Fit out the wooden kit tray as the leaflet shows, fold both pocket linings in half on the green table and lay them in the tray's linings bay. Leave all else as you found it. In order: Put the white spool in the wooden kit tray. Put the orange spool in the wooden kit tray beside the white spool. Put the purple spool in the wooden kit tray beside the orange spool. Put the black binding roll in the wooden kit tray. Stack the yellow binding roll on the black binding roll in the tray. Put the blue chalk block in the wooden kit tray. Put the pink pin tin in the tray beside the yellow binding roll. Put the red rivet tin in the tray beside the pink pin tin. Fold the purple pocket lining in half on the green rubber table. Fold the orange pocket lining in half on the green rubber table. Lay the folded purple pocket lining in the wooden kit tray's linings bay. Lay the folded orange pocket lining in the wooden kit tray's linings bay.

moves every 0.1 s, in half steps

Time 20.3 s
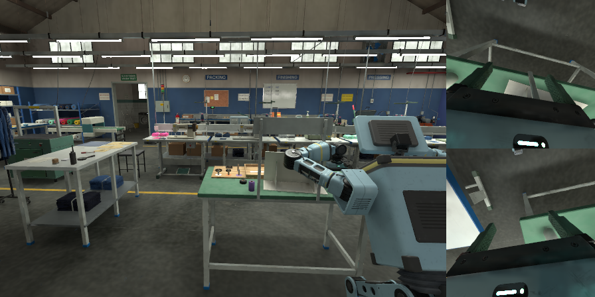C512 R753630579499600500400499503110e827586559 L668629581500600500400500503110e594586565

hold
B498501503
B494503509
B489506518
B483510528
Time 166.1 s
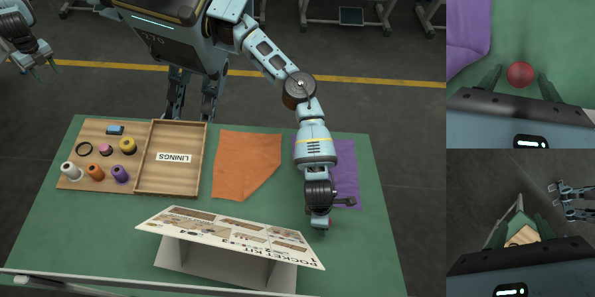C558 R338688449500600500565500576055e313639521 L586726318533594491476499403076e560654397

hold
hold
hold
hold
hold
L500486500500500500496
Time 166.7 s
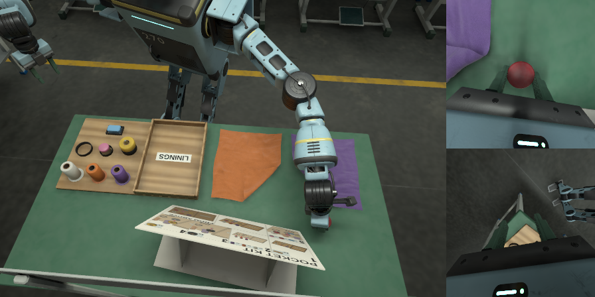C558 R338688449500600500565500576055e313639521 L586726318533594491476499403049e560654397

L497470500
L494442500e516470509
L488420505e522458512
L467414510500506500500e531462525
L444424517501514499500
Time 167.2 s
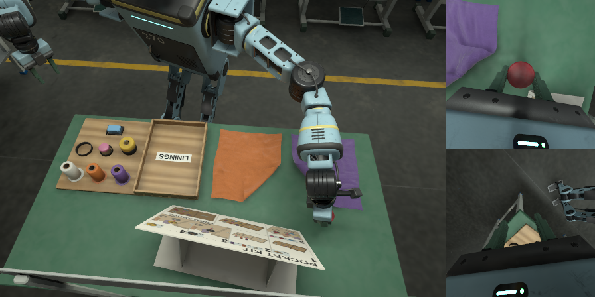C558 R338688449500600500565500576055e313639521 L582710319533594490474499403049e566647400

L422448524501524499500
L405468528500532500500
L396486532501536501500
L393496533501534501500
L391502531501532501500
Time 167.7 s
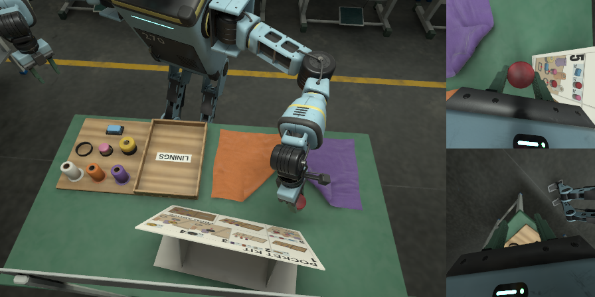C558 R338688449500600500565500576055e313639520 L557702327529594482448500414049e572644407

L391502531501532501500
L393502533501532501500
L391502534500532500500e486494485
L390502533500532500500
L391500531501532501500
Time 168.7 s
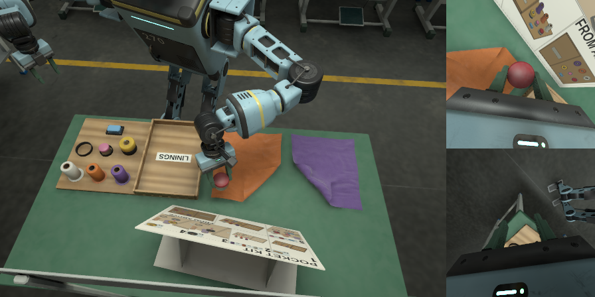C558 R338688449500600500565500576055e313640520 L499702345515594469409501459049e560644395

L393498533501532501500
L393502535500532500500
L391498534500532500500
L391500534500532500500e429496466
L393500535500532500500e426494469
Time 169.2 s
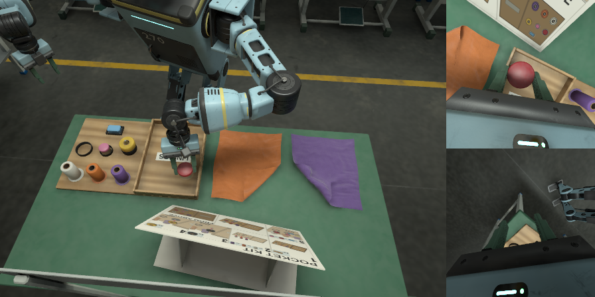C558 R338688449500600500565500576055e313639520 L470702354505594466401501488049e542644386

L393498535500532500500e425498473
L393500535501532501500e421502477
L391500534500532503500e420500482
L391500537499532501500
L391498537500532500500
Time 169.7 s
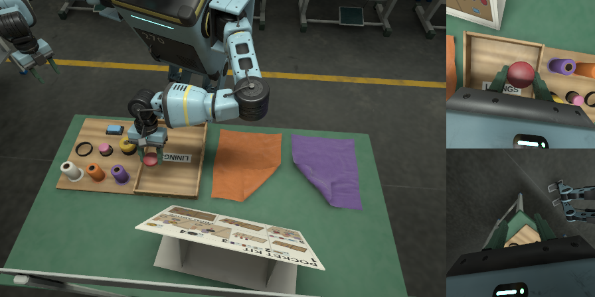C558 R338688449500600500565500576055e313639520 L441702364494594466402501518049e520644380

L391498537500534500500
L393500535499532501500
L393500535499532501500
L391500537500532500500e410498510
L391498537500532500500e410496516
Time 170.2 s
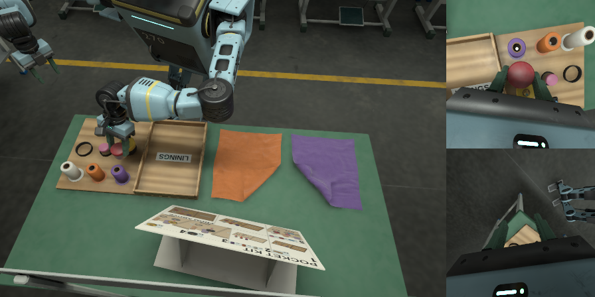C558 R338688449500600500565500576055e313639520 L414702373485594469410501544049e495645381

L394498537500532500500e413500522
L394498537500532503500e414504527
L394504537500534503500e415508531
L397508537500534500500e417510538
L407522535500532500500e424518539
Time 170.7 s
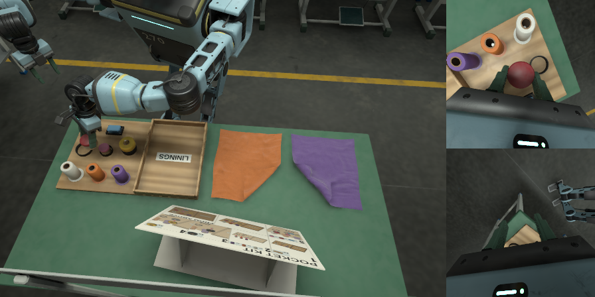C558 R338688449500600500565500576055e313639520 L382703384476594476431501572049e471647389

L422536527499528501500e438524539
L449556518499516501500
L468560512
L486554504
L494534500
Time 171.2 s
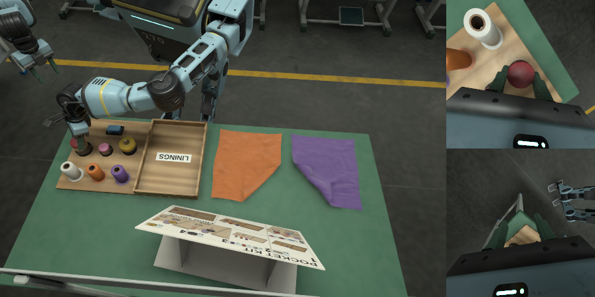C558 R338689449500600500565500576055e313639520 L369716388473594479440500580049e460654397

L501518499
hold
hold
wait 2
L502504504
L500510508
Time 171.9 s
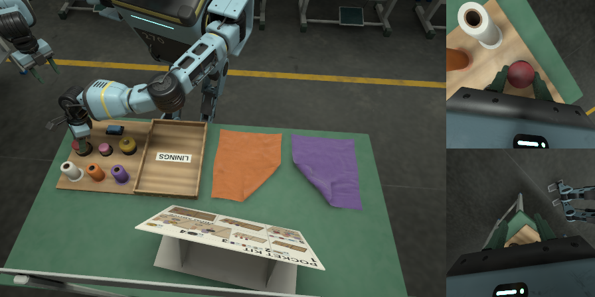C558 R338688449500600500565500576055e313639520 L369719388473594479440500580049e460656397

L500514506503502500500
L500516503
L500516500500500500500
L500512500
L500506500
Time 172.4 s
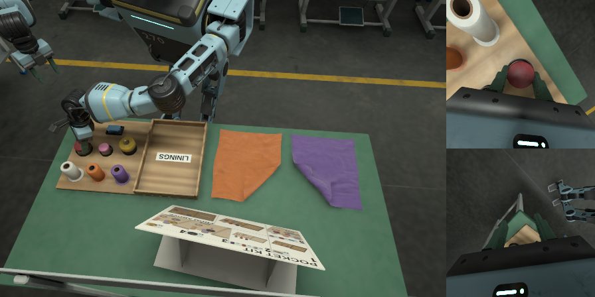C558 R338688449500600500565500576055e313639520 L369723389473594480441500581049e460658398

hold
hold
L500500500500500500513
hold
hold
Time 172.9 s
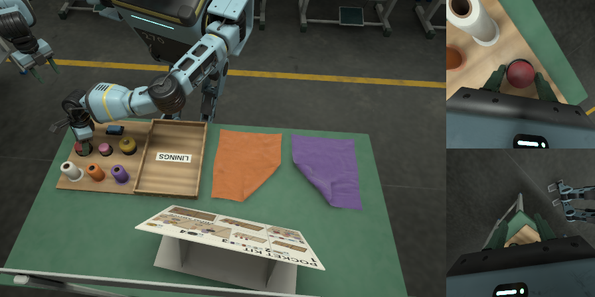C558 R338688449500600500565500576055e313639521 L369723389473594480441500581062e460658398

hold
L500498500
L500486500
L500470500
L500442500
L503420500e506452487
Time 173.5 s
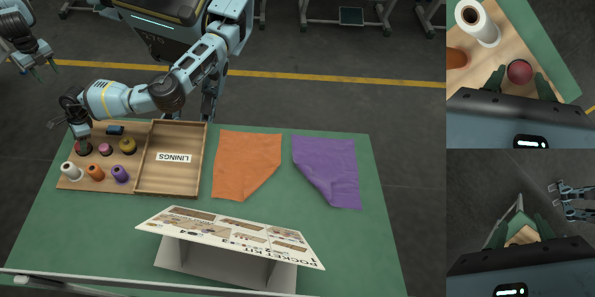C558 R338688449500600500565500576055e313639520 L369719389473594480441500581062e460655397

L514410496e517444481
L525416493500498500478
L529436491503494500500
L533458490504484498500
L549470485507466498500
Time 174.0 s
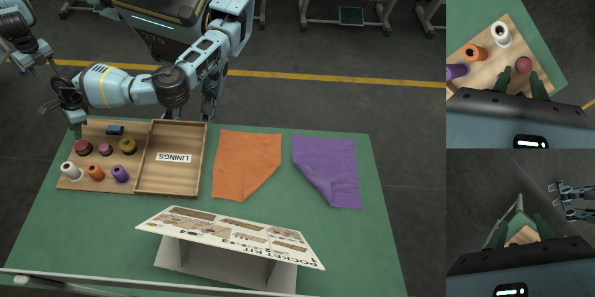C558 R338688449500600500565500576055e313639521 L376697388474594480436499577040e466644392

L568472481510452501500
L591484474513442501500
L605494470514440499500e579494466
L612500469514438499500e585496469
L610502470514440499500e589500473
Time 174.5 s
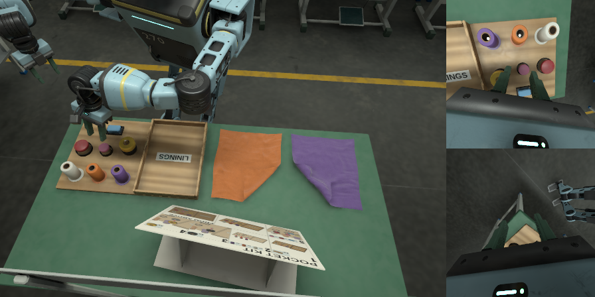C558 R338688449500600500565500576055e313639521 L397693382483596479409493540040e484642383

L612502471514440499500e589504478
L613502470514440499500e593506484
L612502471513440501500e593504489
L610504473514440499500e592506494
L612500471514440499500e594504501
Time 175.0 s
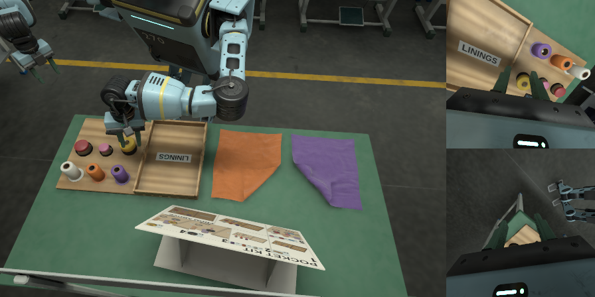C558 R338689449500600500565500576055e313640521 L430693373494599485403491478040e510643379

L609500472514440499500e591504507
L609500472514440499500e591504512
L608504473514440499500e592504518
L602500473511444499500
L591500477511450499500
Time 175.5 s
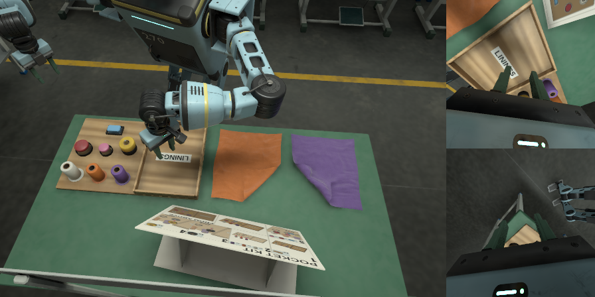C558 R338688449500600500565500576055e313639521 L459693366499600496430496429040e535644383

L566500484508464500500
L541500491506478500500
L518500495501490499500
hold
hold
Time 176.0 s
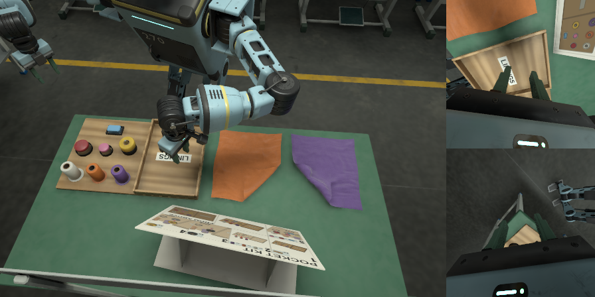C558 R338688449500600500565500576055e313639521 L470693363500600500445500417040e542645386

L500500500500500500500
L500500500 B500502501
B500505503
B499509506
B499512508
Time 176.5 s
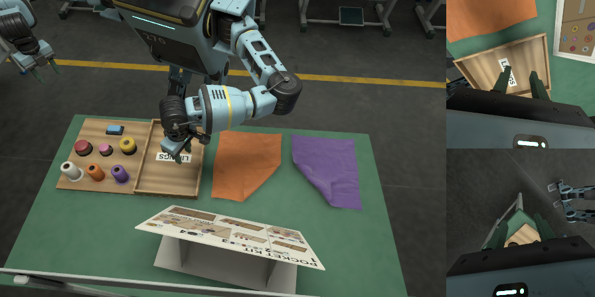C558 R340689447500600500564500576055e315639518 L472693363500600500445500416040e545645386

B499515510
B499518513
B498522515
B498524516
B497527518
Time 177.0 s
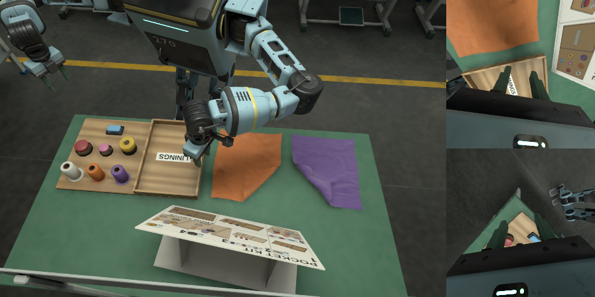C558 R351689439500600500561500579055e324639508 L487693360500600500449500414040e561645386

B497529520
B497532522
B497533523
B497535524
B497536525
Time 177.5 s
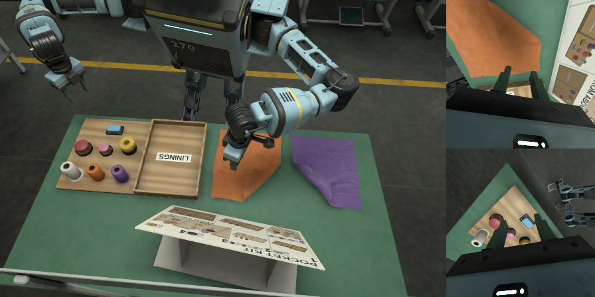C558 R373688425500600500554500584055e340639491 L514693357500600500456500410040e587645390

B497538525
B496538526
B496539526
B496539527
B497539527
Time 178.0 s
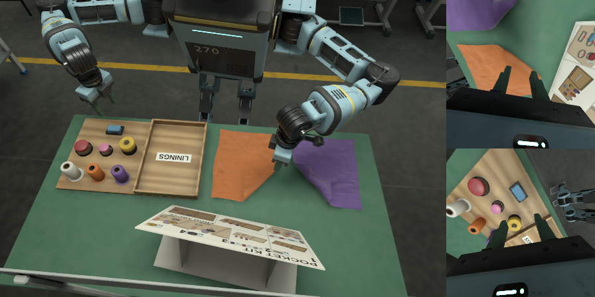C558 R401688410500600500546500589055e362639472 L548693357500600500465500406040e617645396

B497538526
B496537525
B496536525
B497535524
B497534523
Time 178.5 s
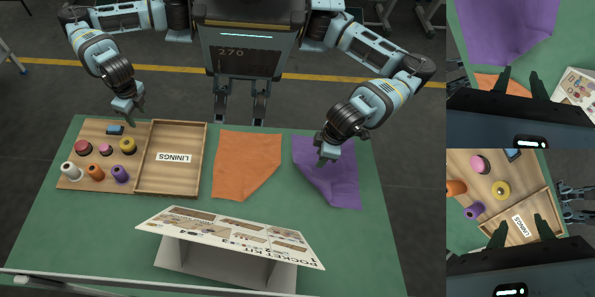C558 R432688397500600500536500593055e385639456 L584693360500600500475500403040e646645405

B497531521
B498529520
B498527518
B498524516
B498521514
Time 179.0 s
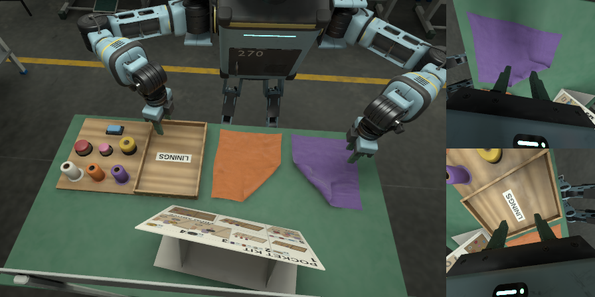C558 R455688390500600500529500596055e403639446 L609693364500600500483500402040e667645414

B498518513
B499514510
B499511508
B499508505
B500505503
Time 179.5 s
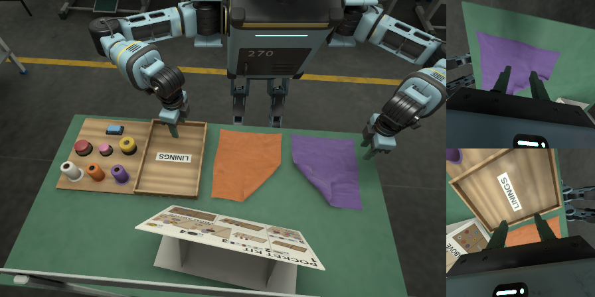C558 R466688388500600500526500597055e412639442 L621693367500600500486500401040e677645419

hold
hold
hold
hold
hold
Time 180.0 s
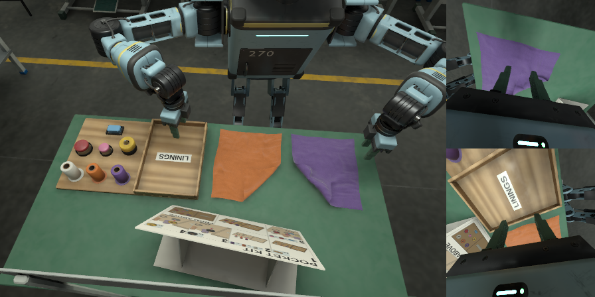C558 R466688388500600500526500597055e412639441 L621693367500600500486500401040e677645419

hold
hold
R511500499500500500485 L503506497
R527500497 L505516494500502500500
R555500493500498500500 L505534494
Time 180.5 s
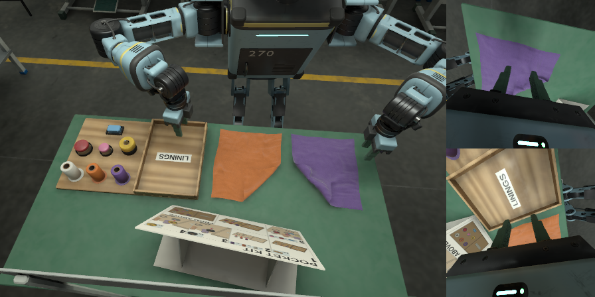C558 R468688387500600500526500597042e413639439 L622694367500600500486500401040e677645419

R576500490 L503548494
R594500488500496500500 L503556497
R601500486e555488421 L501554499
R606500487500496500500e565488419 L500542500
R606498487e568488424 L500526500
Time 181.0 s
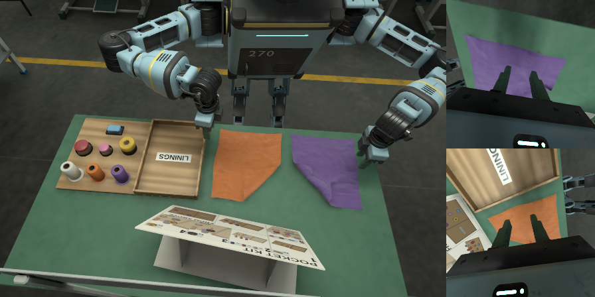C558 R493688384499600500523500597040e426637419 L622708366500600500485500401040e677651419

R606500487501498499500e577494427
R606500487500496500500e580496432 L500504500
R606502487e585492439
R606500487499496499500
R603500487
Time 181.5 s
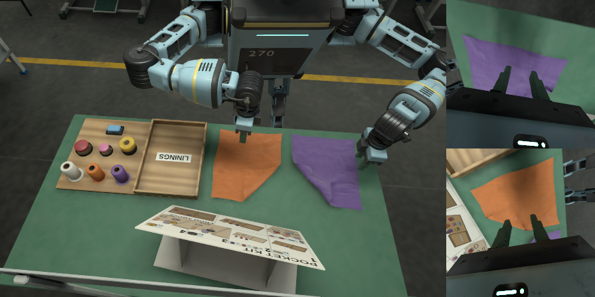C558 R519688380499600500520500598040e449635401 L622709366500600500485500401040e677651419

R604500486
R604500486500496500500
R604500489e598492472
R604500489499496499500
R603504487499496499500
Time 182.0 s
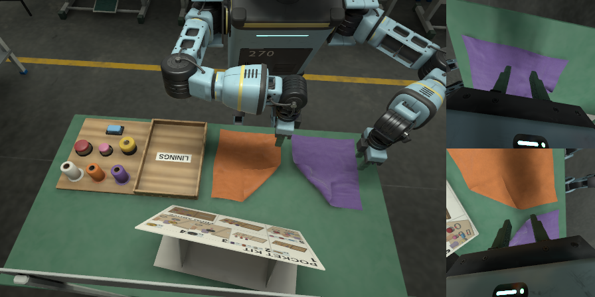C558 R550688376499600500517500599040e476634392 L622710366500600500485500401040e677651419

R600516488
R591530488499496499500
R570546491 L500500500
R546556493e547526502
R527564494e527528503
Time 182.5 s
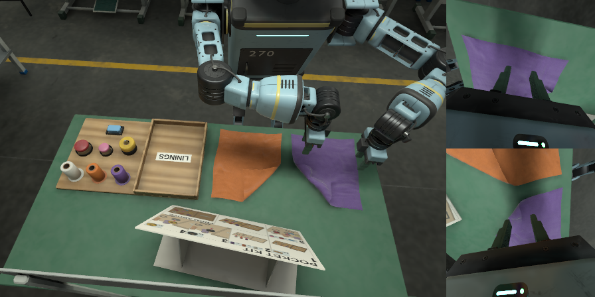C558 R572698373500600500515500599040e498640391 L622709366500600500485500401040e677651419

R515564495
R507552498
R501536501
R500516500
hold
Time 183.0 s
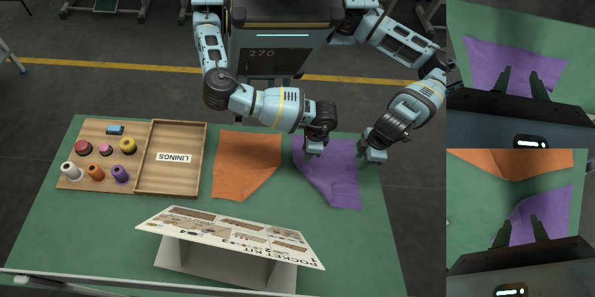C558 R574709373500600500514500599040e500646392 L622709366500600500485500401040e677651419

R499500499
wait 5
R501500499
hold
hold
hold
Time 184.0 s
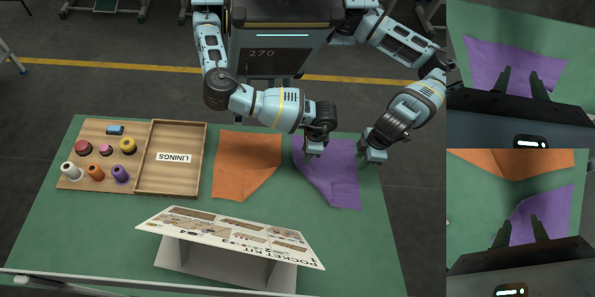C558 R574709373500600500515500599040e500646392 L622709366500600500485500401040e677651419

R510506495500500494460 L501510501
R523514489498500490500 L503524503
R544524478498500482500 L503546505
R562532470496498475500 L503560505500498500500
R572538465496498469500 L504560504
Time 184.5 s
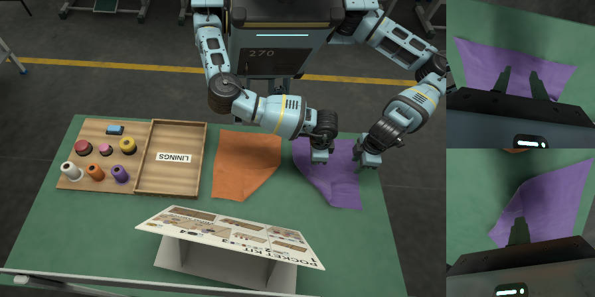C558 R585715367515599498514500599000e503652392 L623720367500600500486500401040e677655420

R575538465496498469500e530538511 L503548503
R562538470496500472500 L501540501
R547534478496500478500 L501534501e497508497
R529534486 L500528500e497504497
R514532494498500496500 L497522500
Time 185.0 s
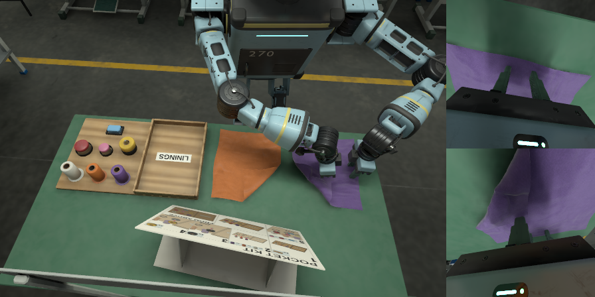C558 R597725361533594496513500599000e510661395 L623730367500600500486500401040e676659420

R505528497 L497512500
R499526499
R499516499 L500508500
hold
hold
hold
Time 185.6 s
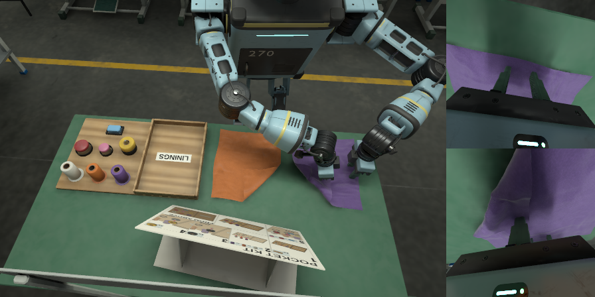C558 R598730361534594496513500599000e511664396 L623730367500600500486500401040e676659420

R501504499
R501506499
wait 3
R500506500
R499506499 L500506500
R490506491
R478506483
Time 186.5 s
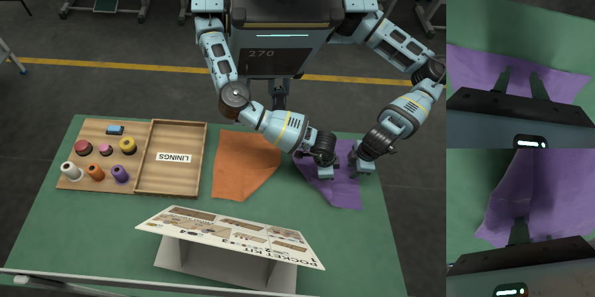C558 R598730361534594495513500599000e511665396 L623730367500600500486500401040e676659420

R462506471
R451506464
R444506460
R444506460e464496492
R444506460e467496495
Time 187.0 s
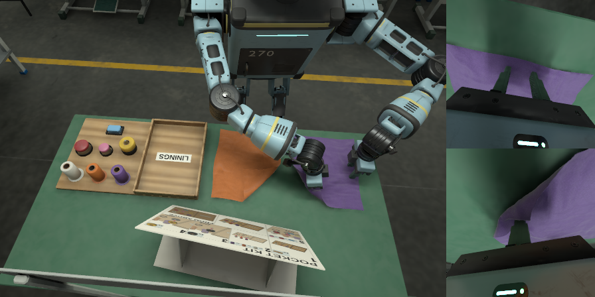C558 R586730353534594496513500599000e503665395 L623730367500600500486500401040e676659420

R444506460e469498496
R444508460
R444508460
R444506460
R444506460
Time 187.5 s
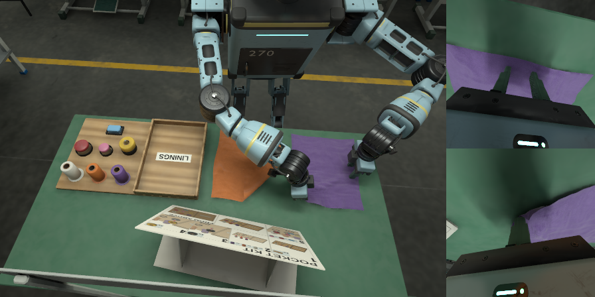C558 R572730343534594496513500599000e496664394 L623730367500600500486500401040e676659420

R450502463
R457492470
R471470479
R484450491499500501540
R498444511500500503500e481462491
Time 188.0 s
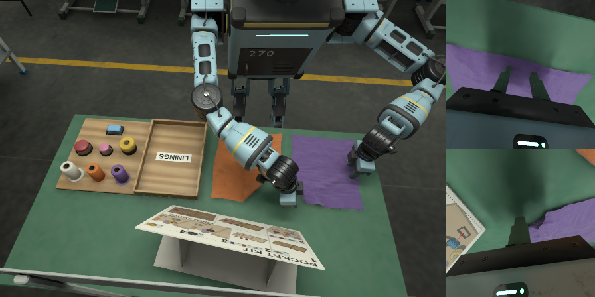C558 R562724337534594495513500599000e490662393 L623730367500600500486500401040e676659420

R506450532502500510500
R517464559502500518500
R527476584504500522500
R533480597504500525500
R533480597504500528500e534466498
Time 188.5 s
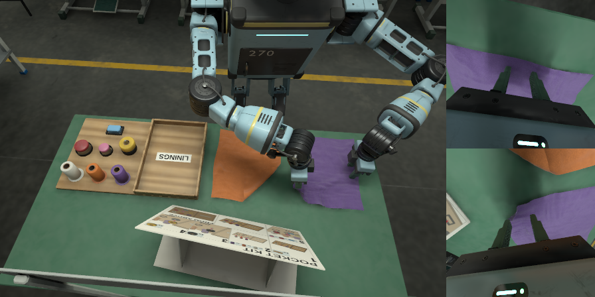C558 R567714354518598497514500599040e490653391 L623730367500600500486500401040e676659420

R530484592504500525500e542468498
R527484581504500522500e541476502
R520488558505500515500e534484504
R513492536503500508500
R505498515502500504500
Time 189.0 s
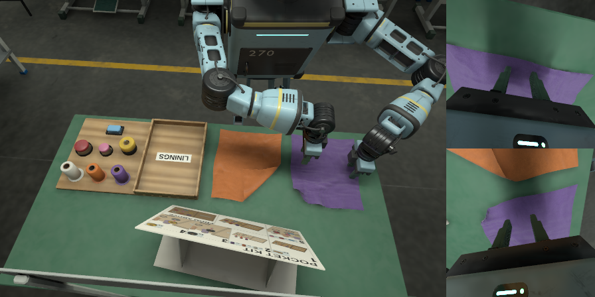C558 R573711372501600500514500599040e500647391 L623730367500600500486500401040e676659420

R502500504
hold
hold
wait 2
R500512500
R500526500
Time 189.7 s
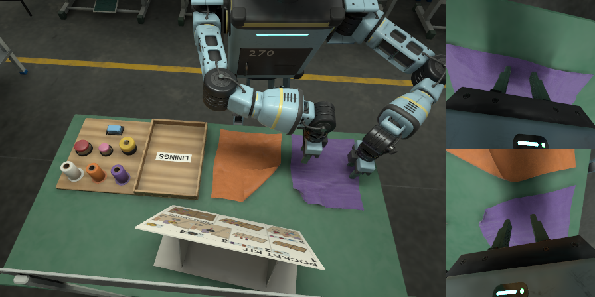C558 R574712373500600500513500599040e500647392 L623730367500600500486500401040e676659420

R499546499
R499558499
R497556500
R497546500
R499536499
